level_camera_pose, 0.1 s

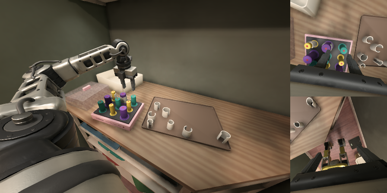R 283 163 23, 0 100 0, 72 0 -70, 110. L -93 264 489, 6 99 13, 90 0 -43, 52. Base. Head 44 34. Camera 433, 0 56 83, 100 0 0
R571541256500600500572500430110 L477566372506599513590500457052 B500500500 E500500

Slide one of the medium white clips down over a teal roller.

L489568366506599513588501453052
